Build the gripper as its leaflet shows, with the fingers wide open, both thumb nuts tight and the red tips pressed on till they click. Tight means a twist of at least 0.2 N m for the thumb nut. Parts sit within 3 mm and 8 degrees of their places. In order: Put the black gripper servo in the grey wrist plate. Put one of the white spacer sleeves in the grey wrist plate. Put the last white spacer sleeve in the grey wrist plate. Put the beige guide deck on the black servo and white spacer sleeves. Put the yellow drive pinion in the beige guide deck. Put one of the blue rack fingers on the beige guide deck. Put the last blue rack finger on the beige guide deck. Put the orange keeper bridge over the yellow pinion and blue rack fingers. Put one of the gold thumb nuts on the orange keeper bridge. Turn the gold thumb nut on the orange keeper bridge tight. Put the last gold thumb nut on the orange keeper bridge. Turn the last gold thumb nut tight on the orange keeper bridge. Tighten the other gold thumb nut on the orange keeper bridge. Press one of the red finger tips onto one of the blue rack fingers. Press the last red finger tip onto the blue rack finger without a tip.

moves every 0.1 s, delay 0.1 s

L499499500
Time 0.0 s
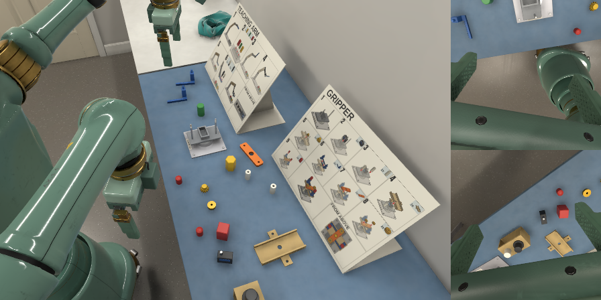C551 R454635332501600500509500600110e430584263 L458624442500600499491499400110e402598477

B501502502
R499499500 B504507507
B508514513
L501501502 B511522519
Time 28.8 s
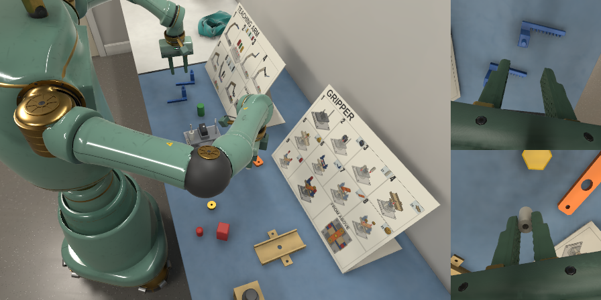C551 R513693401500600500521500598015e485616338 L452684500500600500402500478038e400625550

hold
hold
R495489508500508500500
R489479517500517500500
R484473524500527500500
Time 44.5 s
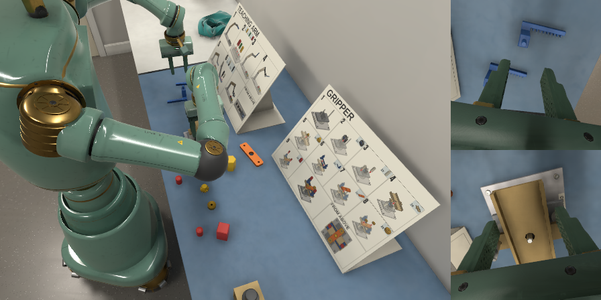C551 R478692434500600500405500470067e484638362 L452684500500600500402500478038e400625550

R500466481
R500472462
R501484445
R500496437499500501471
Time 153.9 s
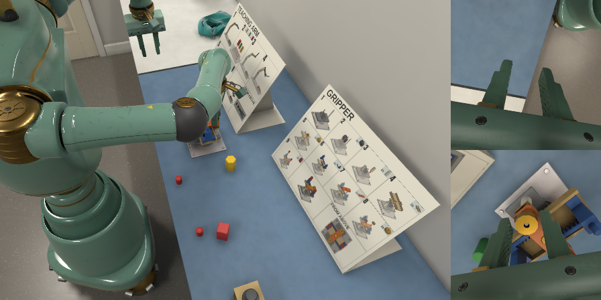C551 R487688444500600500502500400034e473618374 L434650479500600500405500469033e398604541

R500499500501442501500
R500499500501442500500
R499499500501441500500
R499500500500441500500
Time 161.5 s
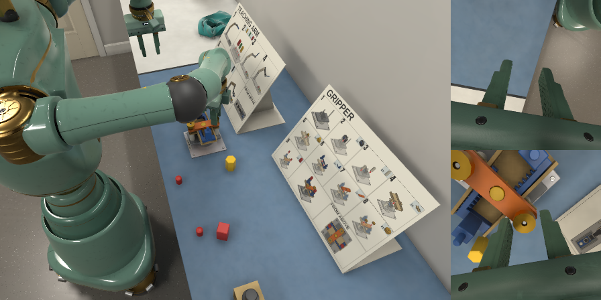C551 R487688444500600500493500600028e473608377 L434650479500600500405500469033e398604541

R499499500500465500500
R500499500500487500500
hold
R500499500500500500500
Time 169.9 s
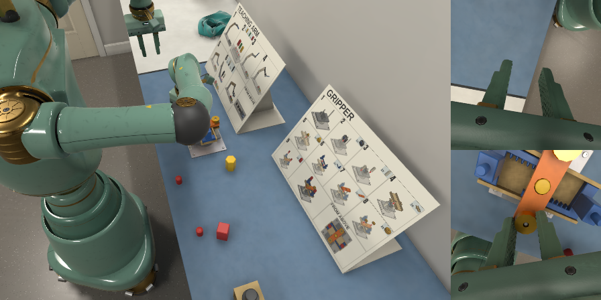C551 R466688437500600500580500439025e474615367 L434650479500600500405500469033e398604541

R499499499500509500500
R499499499500509500500
R499499499500509500500
R499499499500509500500
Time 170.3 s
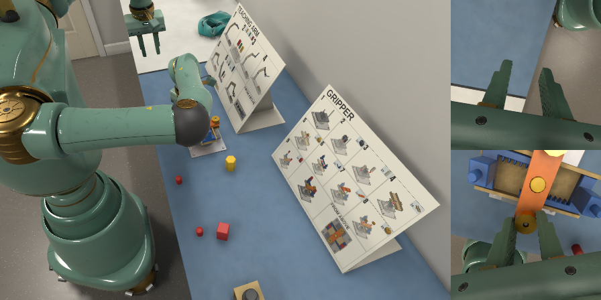C551 R466688437500600501571500429025e474615367 L434650479500600500405500469033e398604541

R499499499500509500500
R499499499499509500500
R499499499499509500500
R499499499500510500500
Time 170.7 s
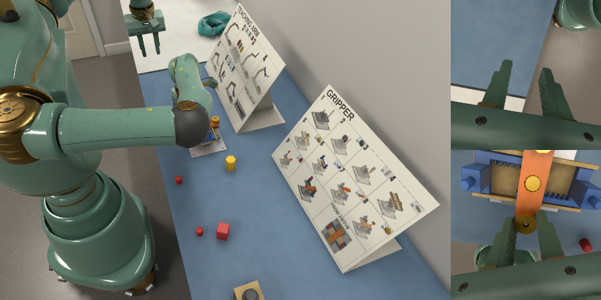C551 R466688437500600500563500422025e474616367 L434650479500600500405500469033e398604541

R499499499500516500500
R499499499499522500500
R499499499499526500500e499510498
R499499499500527500500
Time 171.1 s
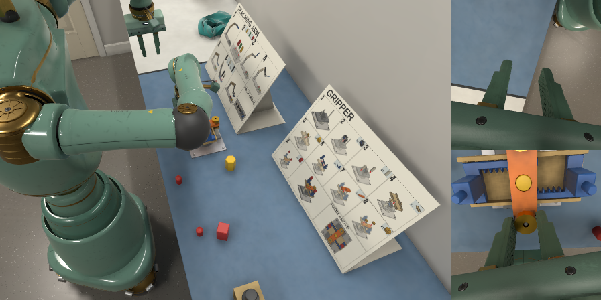C551 R467688437500600500533500406025e474619366 L434650479500600500405500469033e398604541

R499499499500527500500
R499499499500525500500
R499499499500519500500
R499499500500513500500
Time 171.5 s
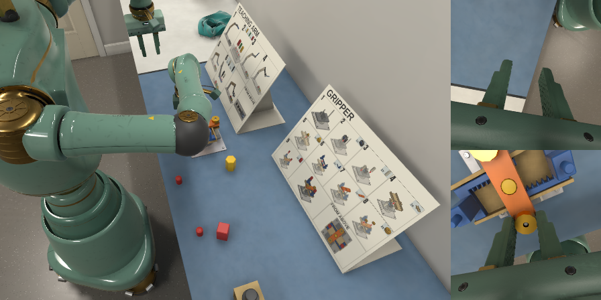C551 R467688437500600501504501400025e474622365 L434650479500600500405500469033e398604541

R499499500500510500500
R499499499500510500500
R499499499500509500500
R499499499499509500500
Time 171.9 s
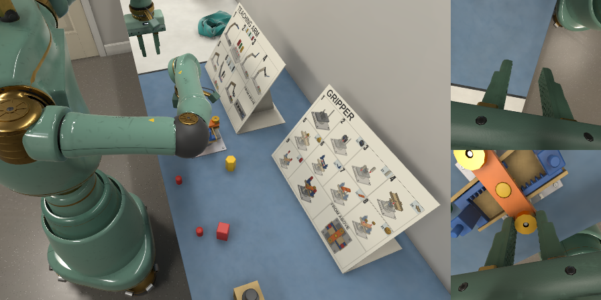C551 R467688437500600501491501400025e474623365 L434650479500600500405500469033e398604541

R499499499499509500500
R499499500500510500500
R499499499500510501500
R499499499500509501500
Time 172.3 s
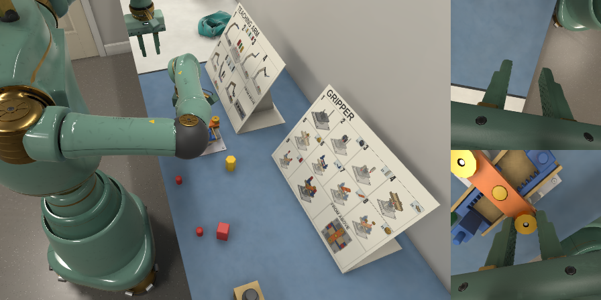C551 R467688437500600501478501403025e474624365 L434650479500600500405500469033e398604541

R499499499499509500500
R499499500499510500500
R499499500500517500500
R499499500500522500500
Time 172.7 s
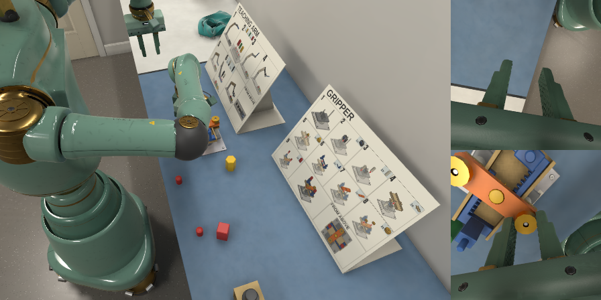C551 R466688437500600500458500409025e473625365 L434650479500600500405500469033e398604541

R499499499500516500500
hold
R499499500500496500500
hold
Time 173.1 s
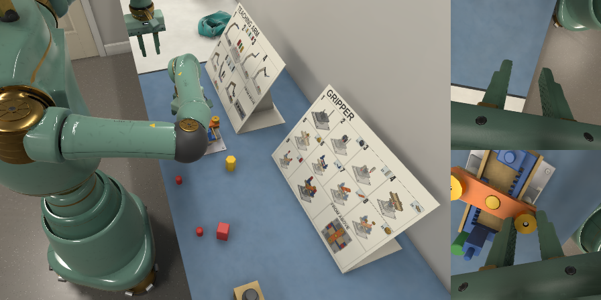C551 R466688437500600501453501412025e473626365 L434650479500600500405500469033e398604541

hold
hold
hold
R499499499499506500500
R499499499499511500500
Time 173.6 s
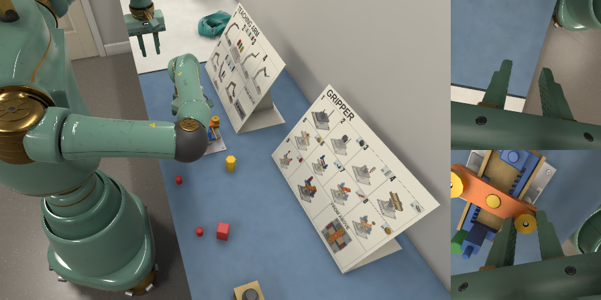C551 R466688437500600500451500413025e473626365 L434650479500600500405500469033e398604541

R500499499499510500500
hold
hold
R500499499500504500500
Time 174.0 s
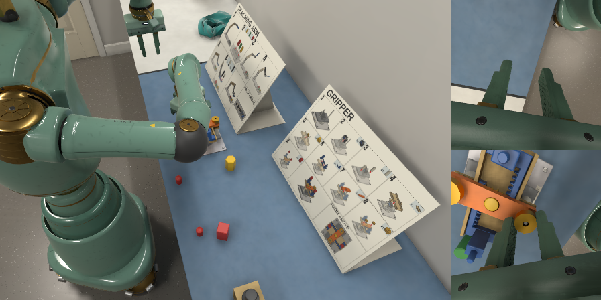C551 R466688437500600500444500417024e473627365 L434650479500600500405500469033e398604541

R500499499500507500500
hold
hold
hold
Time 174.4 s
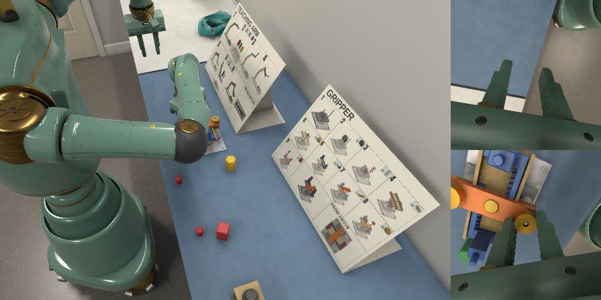C551 R466688437500600500439500421024e473627365 L434650479500600500405500469033e398604541

R499499499500501500514
R499499499500501500510
hold
R500500500
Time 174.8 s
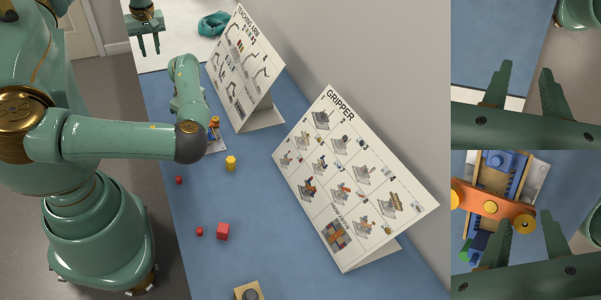C551 R466688437500600500438500421034e473627365 L434650479500600500405500469033e398604541

R500492501
R500477500
R499461496
R498451489
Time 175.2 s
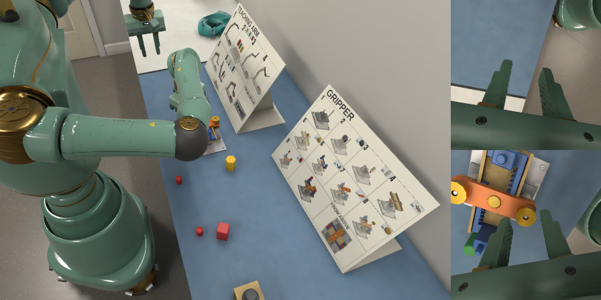C551 R466677436500600500439500421034e474622364 L434650479500600500405500469033e398604541

R497456474
R495471455
R493491442499500500508
R493508439
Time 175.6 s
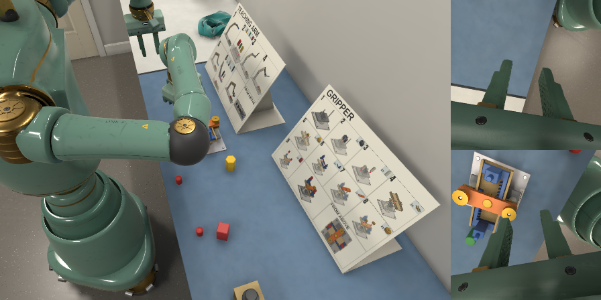C551 R464668417501600500439501421042e474615348 L434650479500600500405500469033e398604541

R493525445
R494540454
R495547465
R496547474
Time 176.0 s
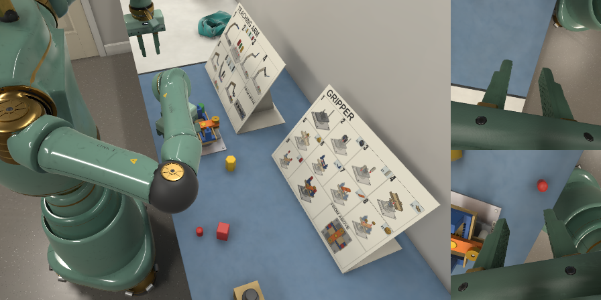C551 R462684400500600500439500421042e468622329 L434650479500600500405500469033e398604541

R497541481
R497533485500500500500
R498522490
R499510495
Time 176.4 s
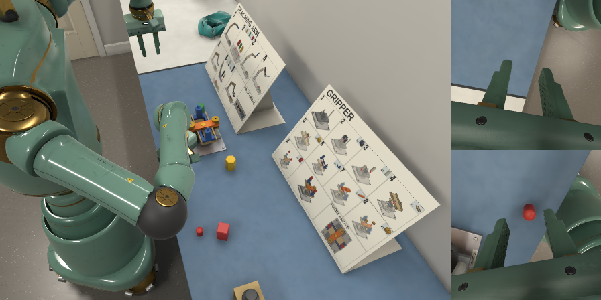C551 R461697394500600500439500421042e464629323 L434650479500600500405500469033e398604541

hold
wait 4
R500500501
hold
hold
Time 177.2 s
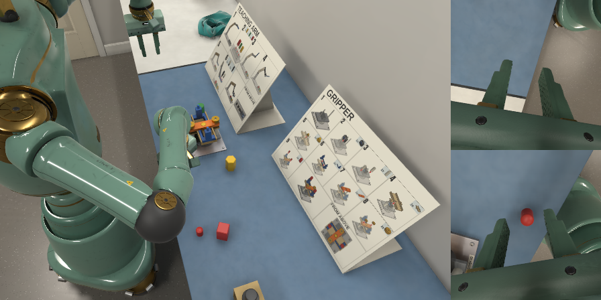C551 R462697394500600500439500421042e464629323 L434650479500600500405500469033e398604541

R500499500
hold
R499500501
R493506506
R488512510
R489519508
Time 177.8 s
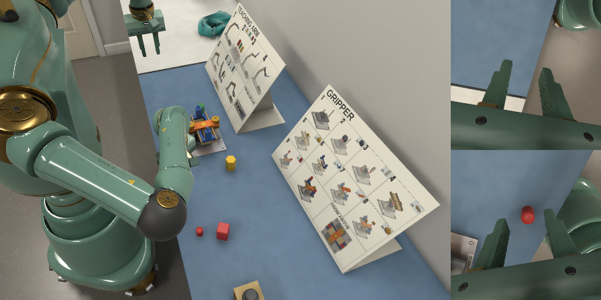C551 R459700397500600500438500421042e465631326 L434650479500600500405500469033e398604541

R495522504
R498521501
R499516500
R499510500
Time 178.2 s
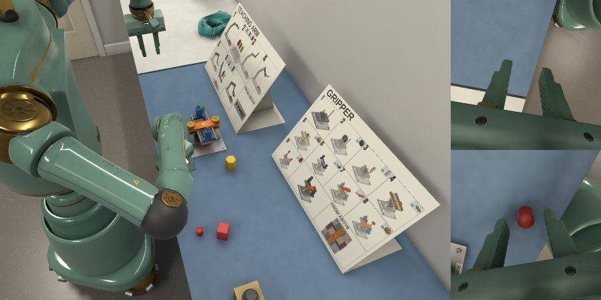C551 R458708398500600500438500421042e464636327 L434650479500600500405500469033e398604541

R500505500
R500502500
hold
hold
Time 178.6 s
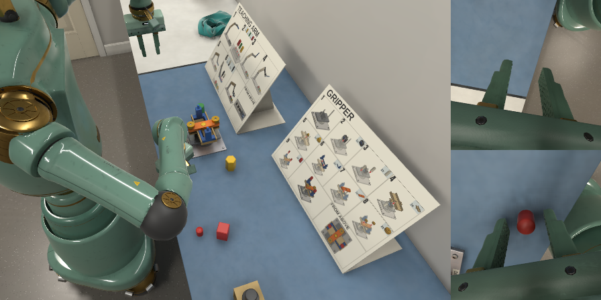C551 R458710398500600500438500421042e464637327 L434650479500600500405500469033e398604541

R500499500500500500468
hold
hold
hold
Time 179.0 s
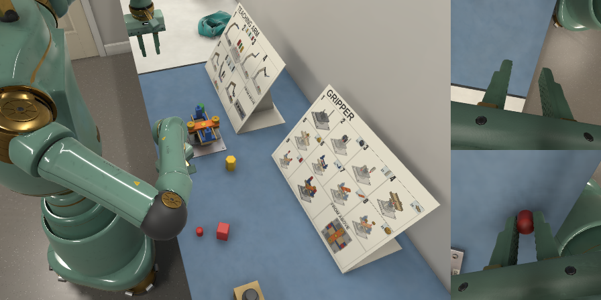C551 R458710398500600500438500421018e464637327 L434650479500600500405500469033e398604541

R499498500
R499488500
R500477500
R500469500
R500467499
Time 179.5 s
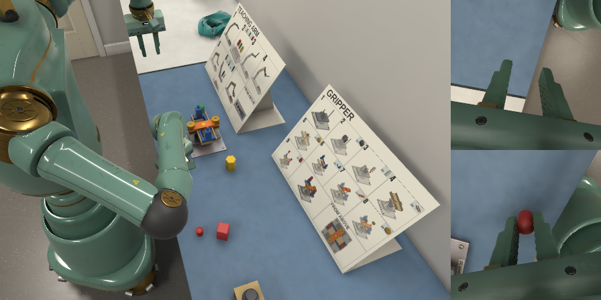C551 R458700398500600500439500421018e465633327 L434650479500600500405500469033e398604541

R500478499
R499492500
hold
hold
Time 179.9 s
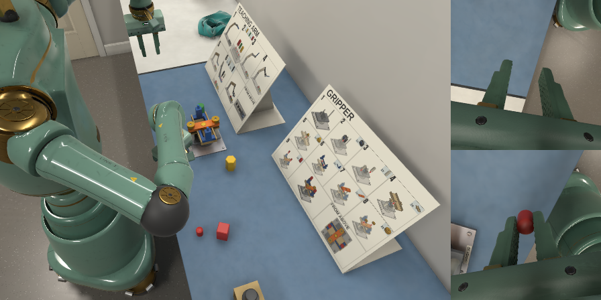C551 R458696398500600500438500421018e465631326 L434650479500600500405500469033e398604541

R504487506
R509472512e509483510
R515461519e512476517
R520458525
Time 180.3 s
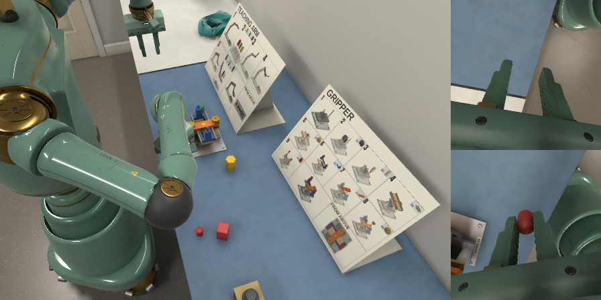C551 R461686402500600500439500421018e468625330 L434650479500600500405500469033e398604541

R526464534
R530475540
R531487541
R529495537501500500500
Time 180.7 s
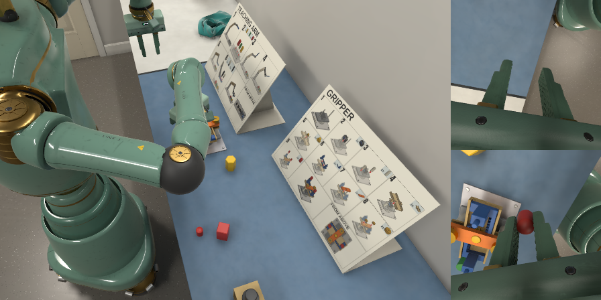C551 R475675420499600499439499421018e474618345 L434650479500600500405500469033e398604541

R523500530
R518501523
R511501513
R504500505
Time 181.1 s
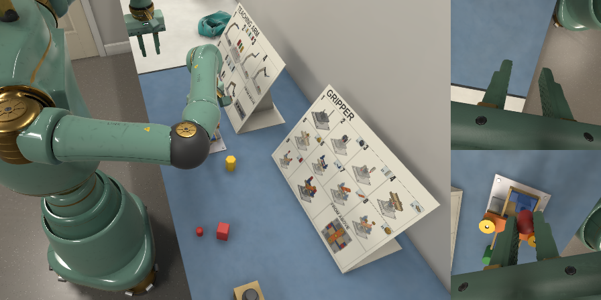C551 R481675428499600500438499421018e475618355 L434650479500600500405500470033e398604541

hold
hold
hold
hold
hold
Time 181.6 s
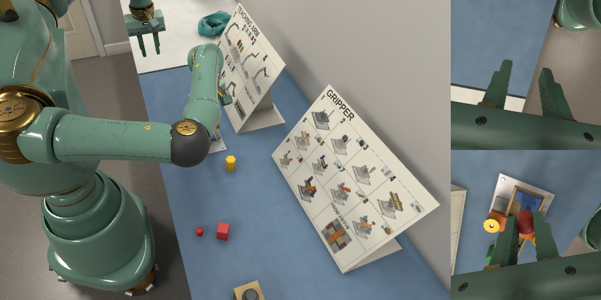C551 R481675428500600500439500421018e475618356 L434650479500600500405500469033e398604541

hold
R499500499
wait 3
R499501500
R498503500
R497504501
R496504501
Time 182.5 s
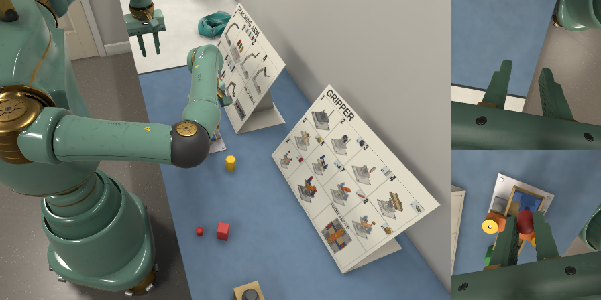C551 R481676428500600500439500421018e475619355 L434650479500600500405500469033e398604541

R497504500
R499505500
R500505500
R500505500
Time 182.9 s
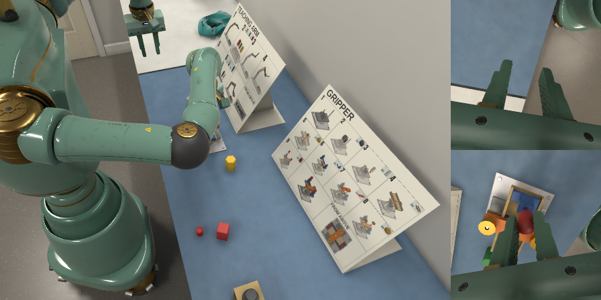C551 R480678428500600500438500421018e474620356 L434650479500600500405500469033e398604541

R499505500
R500500500
hold
hold
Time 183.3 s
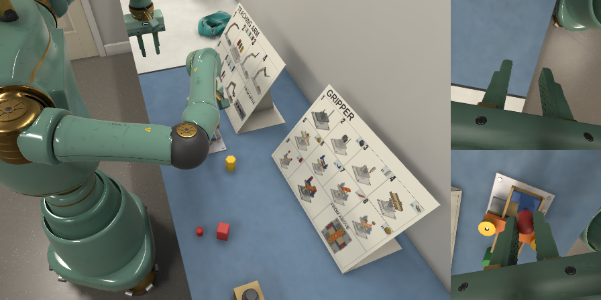C551 R480678428499600500439500421018e474620356 L434650479500600500405500469033e398604541

R499500499
hold
hold
hold
R499501500
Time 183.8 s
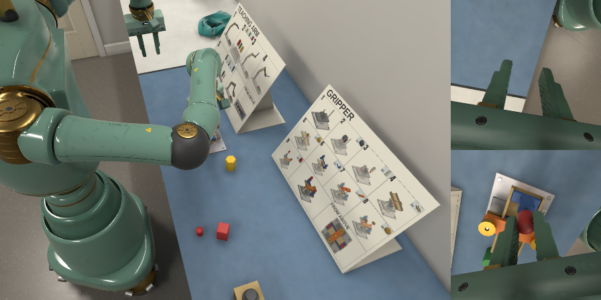C551 R480678428500600500439500421018e474620356 L434650479500600500405500469033e398604541

hold
R499502500
hold
R499503499
hold
R499503500
hold
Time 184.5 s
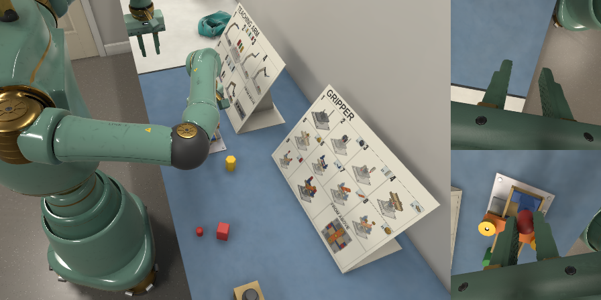C551 R480678428500600500438500421018e474620356 L434650479500600500405500469033e398604541

R499503499
hold
R498503501
R499503501
R501503500
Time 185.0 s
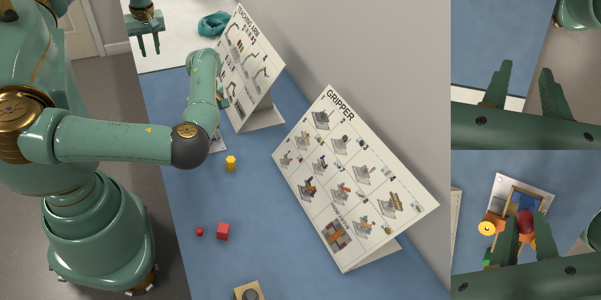C551 R480678428500600500438500421018e474620356 L434650479500600500405500469033e398604541

hold
R502502499
R502502498
R501503498
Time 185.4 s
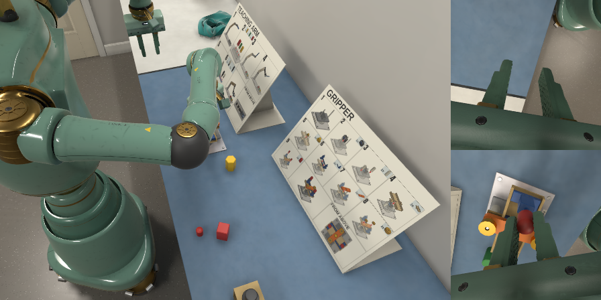C551 R480678428499600500439500421018e474620356 L434650479500600500405500469033e398604541

R501503497
hold
R499503497
hold
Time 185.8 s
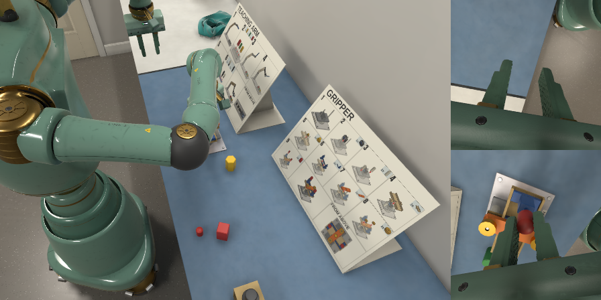C551 R480678428500600501439500421018e474620355 L434650479500600500405500469033e398604541

R498503498
R498503499
R497503500
R497503501
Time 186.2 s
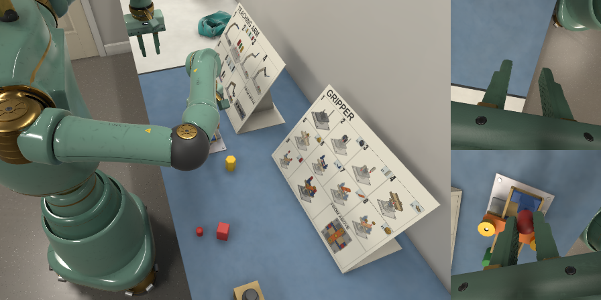C551 R480678428500600500438500421018e474620355 L434650479500600500405500469033e398604541

R498503502
hold
R498503503
R499503502
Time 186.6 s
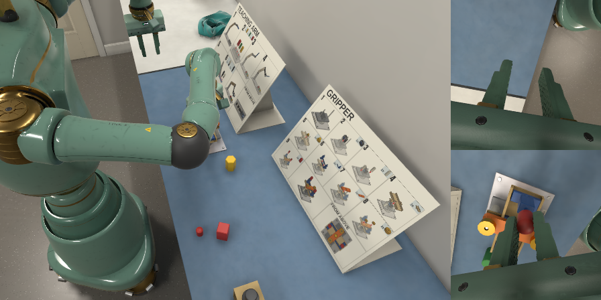C551 R480678429500600500438500421018e474620356 L434650479500600500405500469033e398604541

R501503502
R502502500
R502503499
R503503499
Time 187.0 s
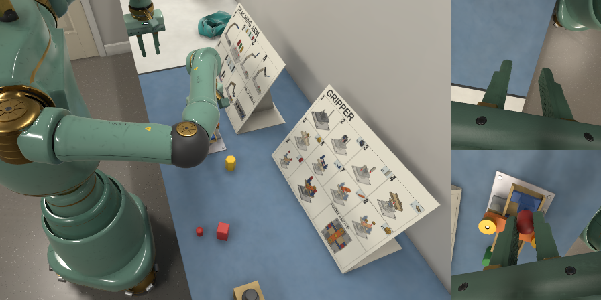C551 R480678429499600500439500421018e474620356 L434650479500600500405500469033e398604541

R503503498
R504503498
R504503497
R504503496
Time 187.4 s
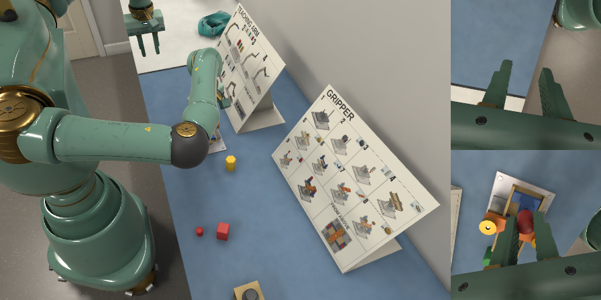C551 R481678429499600500439500421018e474620356 L434650479500600500405500469033e398604541

R503503496
R502503496
R500503496
R499503496
